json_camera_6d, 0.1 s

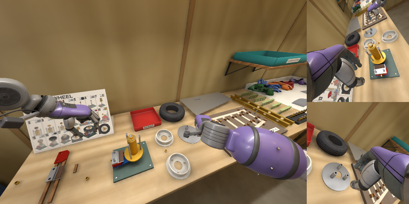R 232 143 532, 17 64 75, 22 -77 60, 37, tips 15 21 124, 23 73 125, 7 72 125, -10 40 66. L -253 112 392, 1 84 54, -76 36 -55, 30, tips 15 -25 124, 24 -70 125, 6 -70 125, -10 -40 66. Base. Head 1 33. Camera 1372, 0 -84 -54
{"right": {"position": [0.232, 0.143, 0.532], "rotation": [-0.961, -0.062, 0.270, 0.218, -0.769, 0.601], "gripper": 0.037, "thumb": [0.015, 0.021, 0.124], "index": [0.023, 0.073, 0.125], "middle": [0.007, 0.072, 0.125], "ring": [-0.010, 0.040, 0.066]}, "left": {"position": [-0.253, 0.112, 0.392], "rotation": [0.655, 0.406, -0.637, -0.755, 0.361, -0.547], "gripper": 0.030, "thumb": [0.015, -0.025, 0.124], "index": [0.024, -0.070, 0.125], "middle": [0.006, -0.070, 0.125], "ring": [-0.010, -0.040, 0.066]}, "base": [0.000, 0.000, 0.000], "head": [0.020, 0.573]}

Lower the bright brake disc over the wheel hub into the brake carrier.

{"right": {"position": [0.226, 0.148, 0.557], "rotation": [-0.903, -0.158, 0.399, 0.363, -0.777, 0.514], "gripper": 0.036, "thumb": [0.015, 0.021, 0.124], "index": [0.023, 0.072, 0.125], "middle": [0.007, 0.072, 0.125], "ring": [-0.010, 0.040, 0.065]}, "left": {"position": [-0.260, 0.112, 0.390], "rotation": [0.690, 0.389, -0.610, -0.724, 0.379, -0.577], "gripper": 0.030, "thumb": [0.015, -0.025, 0.124], "index": [0.024, -0.070, 0.125], "middle": [0.006, -0.070, 0.125], "ring": [-0.010, -0.040, 0.066]}, "base": [0.000, 0.000, 0.000], "head": [0.022, 0.570]}
